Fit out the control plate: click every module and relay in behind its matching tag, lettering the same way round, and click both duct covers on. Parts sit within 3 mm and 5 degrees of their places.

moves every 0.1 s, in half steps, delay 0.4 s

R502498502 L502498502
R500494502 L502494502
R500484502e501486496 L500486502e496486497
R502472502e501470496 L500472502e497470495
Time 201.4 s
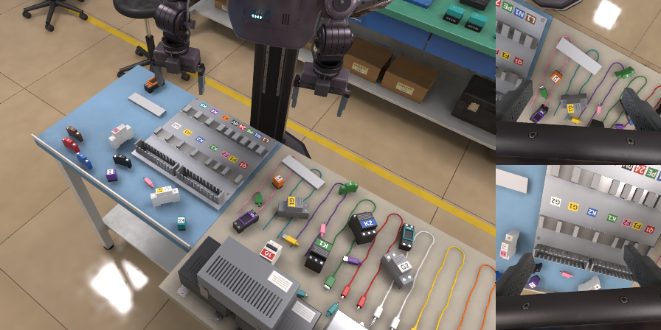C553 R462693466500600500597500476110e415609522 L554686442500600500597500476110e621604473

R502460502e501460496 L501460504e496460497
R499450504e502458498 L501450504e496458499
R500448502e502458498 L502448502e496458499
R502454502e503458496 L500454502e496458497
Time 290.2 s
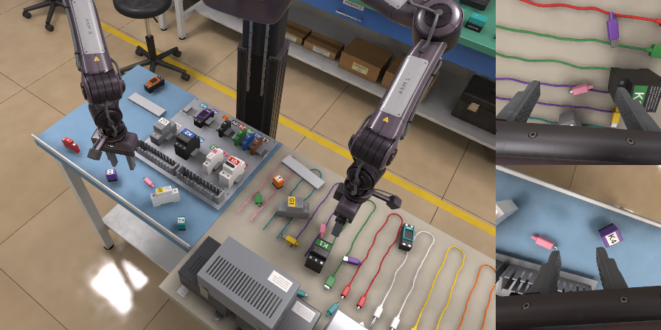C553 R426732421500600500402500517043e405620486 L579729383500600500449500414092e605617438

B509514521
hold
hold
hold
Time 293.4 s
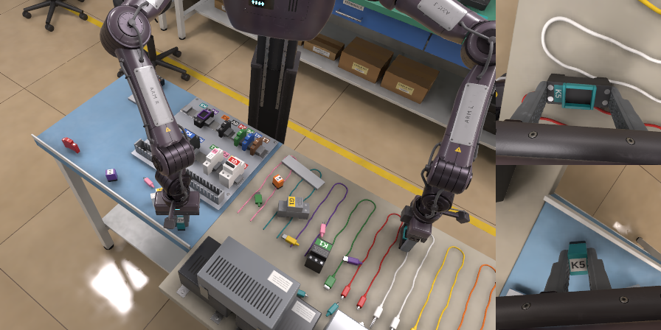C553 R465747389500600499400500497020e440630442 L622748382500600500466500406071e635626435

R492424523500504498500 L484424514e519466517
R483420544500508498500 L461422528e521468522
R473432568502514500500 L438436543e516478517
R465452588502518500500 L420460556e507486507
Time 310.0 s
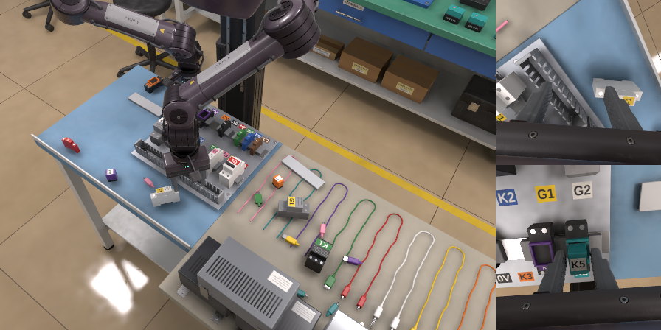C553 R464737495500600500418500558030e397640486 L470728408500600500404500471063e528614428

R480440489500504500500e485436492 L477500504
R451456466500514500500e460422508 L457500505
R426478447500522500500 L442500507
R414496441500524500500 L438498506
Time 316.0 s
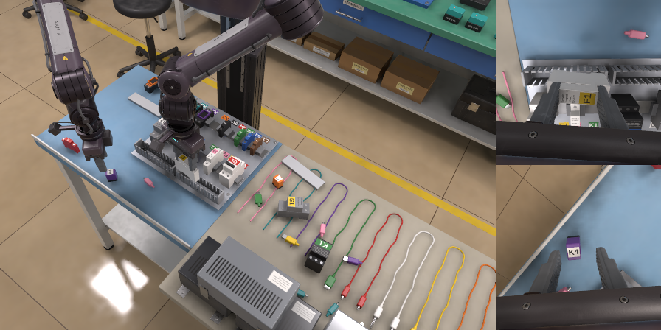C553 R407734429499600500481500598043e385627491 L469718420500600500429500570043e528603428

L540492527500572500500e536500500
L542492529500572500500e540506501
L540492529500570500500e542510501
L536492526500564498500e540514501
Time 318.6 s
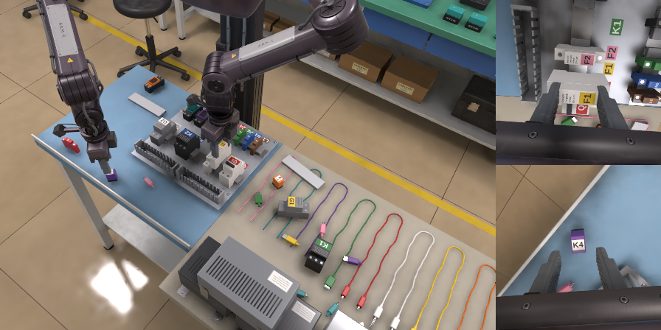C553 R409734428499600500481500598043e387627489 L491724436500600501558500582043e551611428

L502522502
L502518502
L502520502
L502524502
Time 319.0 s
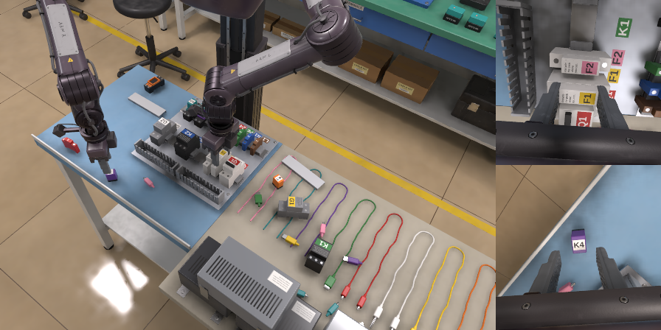C553 R409734428499600500481500598043e387627489 L491733436500600500558500582043e550617427

L502526502
L502528502
L502532502
hold
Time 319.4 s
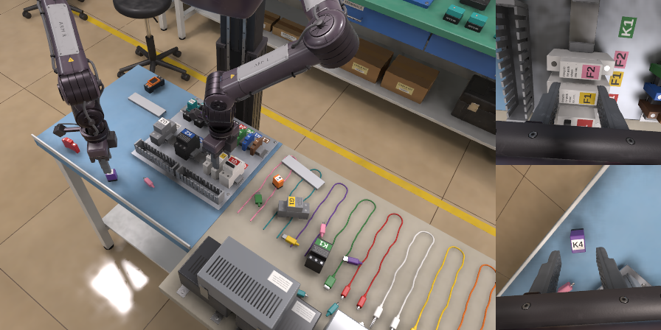C553 R409734428499600500481500598043e387627489 L491736435500600500558500581043e549620427

hold
L500500498500500500500
R500500500
hold
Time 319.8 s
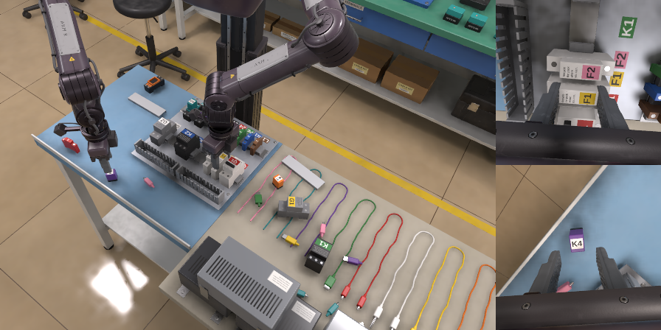C553 R409734429499600500481500598043e388627488 L491736435500600500558500581043e548620427

hold
hold
L498498500
Le504506501
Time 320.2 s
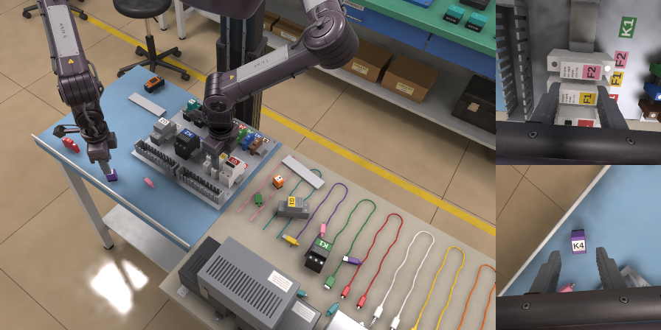C553 R409734428499600500481500598043e387628488 L491736435500600501558499581043e548620427

L498496500
hold
hold
R500510502500498500500 L500496500498500502514
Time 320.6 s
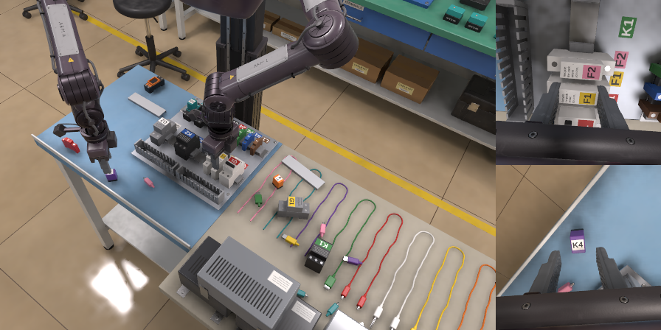C553 R409734428499600500481500598043e387627489 L491736435500600501558499581043e548620427

R498522502500496500500
R499538504
R499546504
R500544502
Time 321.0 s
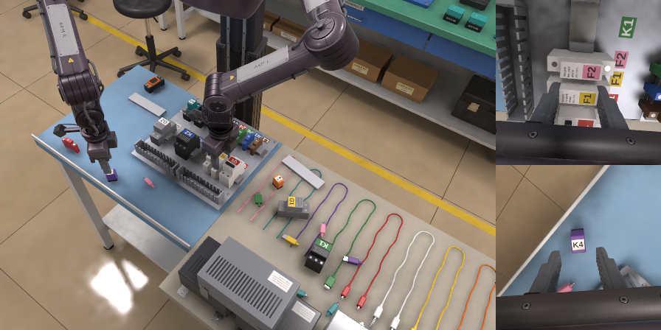C553 R409734428499600500480500598043e387627489 L491736435500600501558499581043e549621428

R500534502 L502500502500500500500
R502520502
R502510502498500500460
R500502502498500500460
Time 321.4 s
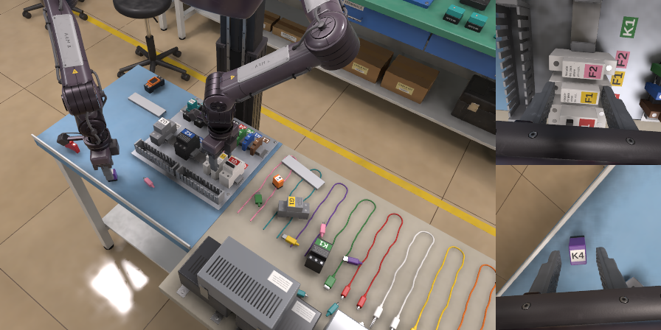C553 R409743428499600500479500598043e390632488 L491736435500600500558500581057e549620428

R499500504500500500460
R500498502500500500463
hold
hold
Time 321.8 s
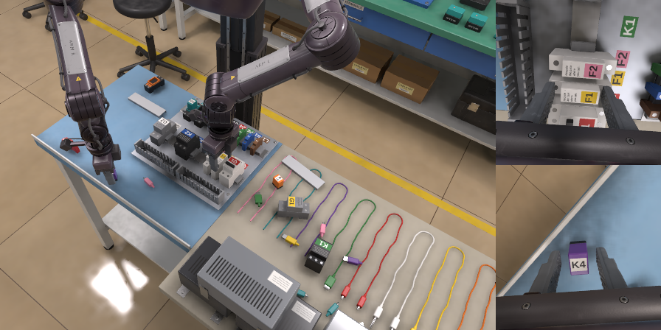C553 R409748428500600500479500598043e392635487 L491736435500600500558500581057e549620428

R502496502 L500496502
R501484504 L500488502
R499470504 L500474502500500500507
R500448502 L502454502500498500500
R505428507500498500500 L509442497498492500500
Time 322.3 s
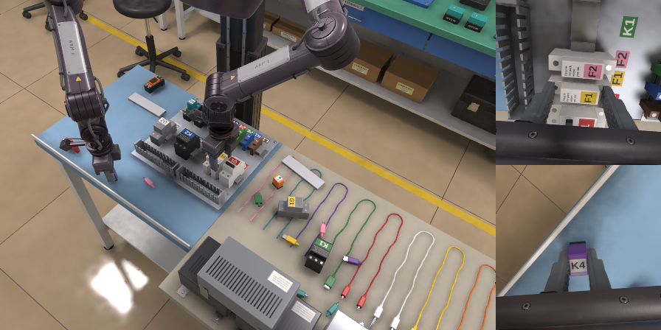C553 R409748428500600500479500598020e392635487 L491736435500600500558500581057e549620428

R522420524500492500500 L529450486500470500500
R546426544502486500500e476456512 L549464474500446500500
R563446559502480500500e482468511 L560484465500434500500
R576470569502476500500e491482507 L563500464500432500500
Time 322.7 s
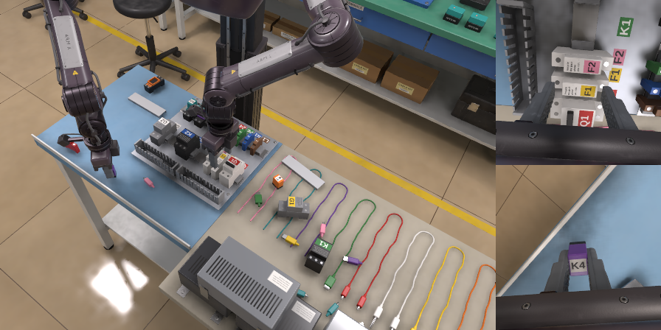C553 R409741428500600500479500598020e389631488 L491730435500600500557500582061e551617428

R581486574500474500500 L561508463500432500500
R579494574500474500500 L559510463500432500500
R579498576500474498500 L559508463500432500500
R581498576502474498500 L561508463500432500500
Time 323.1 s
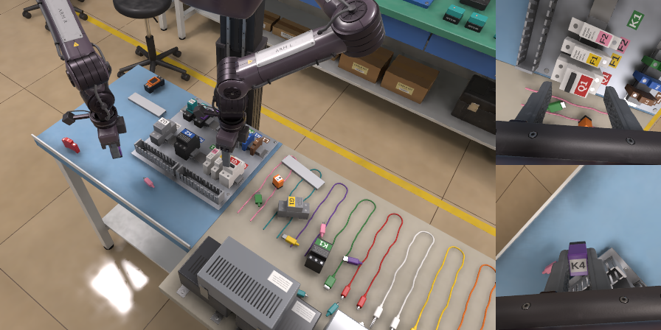C553 R417726436499600500469500595020e383622492 L500722429500600500525500597064e563614431

R581496576502474500500 L560508465498432500500
R581496574500474500500 L561508463498432500500
R579496576500474500500e537508470 L559508463500430500500
R577496575500474500500e548510465 L558508465500432500500
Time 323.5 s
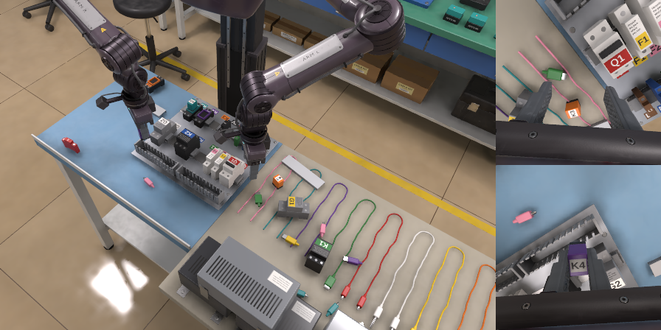C553 R435724452500600499451500587020e382622492 L513724421499600500473500596064e575616436

R577498573500474500500e554516464 L558506465500434500500
R577502573500476498500e569508461 L556506467500434500500
R567512564500480500500e569502461 L550506470498442500500
R550524551500482500500e563510472 L540504476498452500500
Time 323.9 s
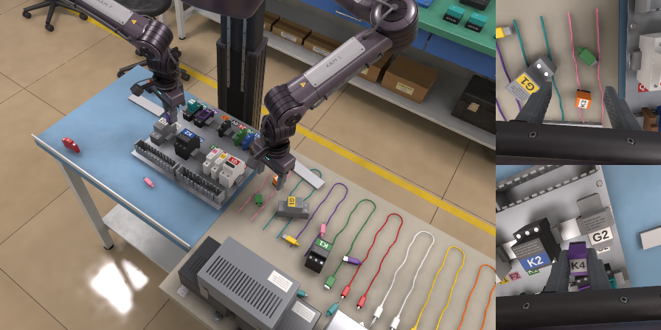C553 R454723469499600500434500575020e389625487 L527726412499600500427500568064e584618441

R529530531e536518488 L529502484500466500500
R510528514500496498500e512520500 L516500490500480500500
R501516506 L505498497500490500500
R497504504500500500500
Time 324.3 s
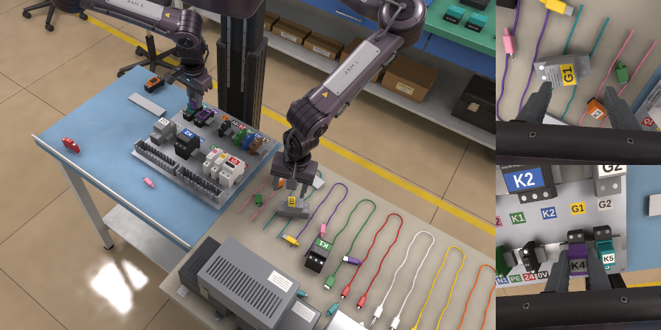C553 R470724484499600499421500562020e404627478 L540728404499600499403500525064e588619445

hold
hold
hold
hold
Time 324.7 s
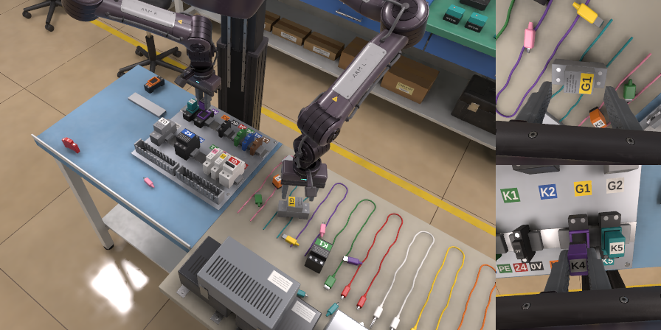C553 R475730488500600500418500557020e408630477 L544729401499600499400499507064e589619446

R496506501
R494514501
R496516501
R500516502500500498500
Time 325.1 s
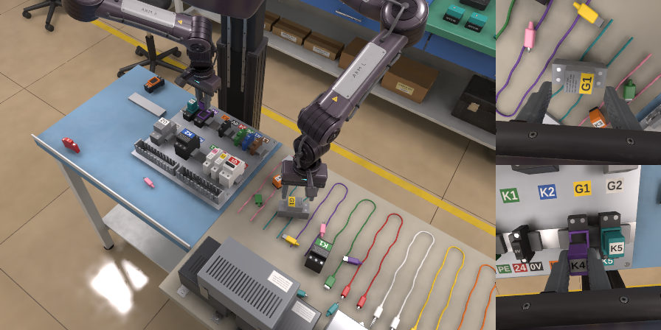C553 R475730488500600500418500558020e409630476 L544729401499600499400499507064e589619446

R500518502
R498520502
R499520504
R500518502
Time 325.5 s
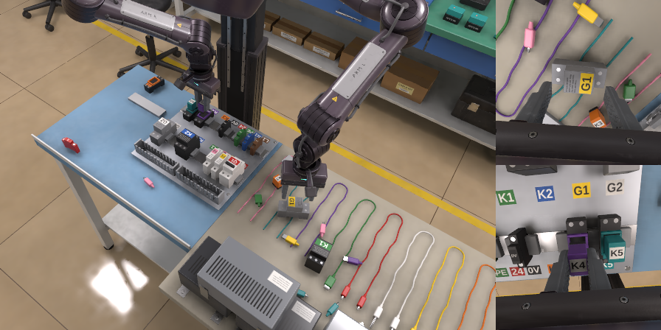C553 R474733488500600500418500558020e409632477 L544729401499600499400499507064e589619446

R498522502
R498528502
R500528502
R498530502
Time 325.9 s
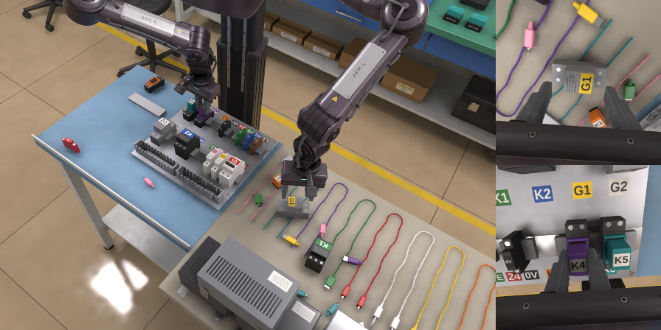C553 R474737488500600500418500558020e408634478 L544729401499600499400499507064e589619446

hold
R498528502
R498518502
R498506502
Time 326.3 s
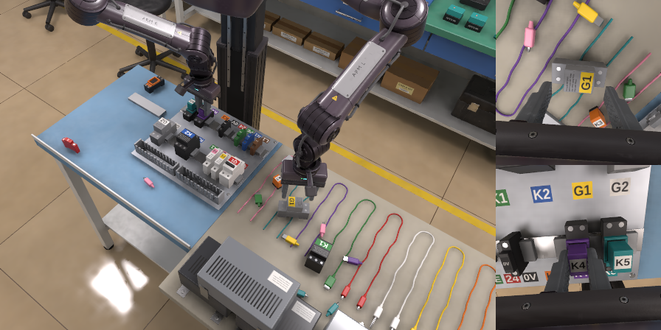C553 R474738488500600500418500557020e409635478 L544729401499600499400499507064e589619446

R500500502
R500496502
R500494502
hold
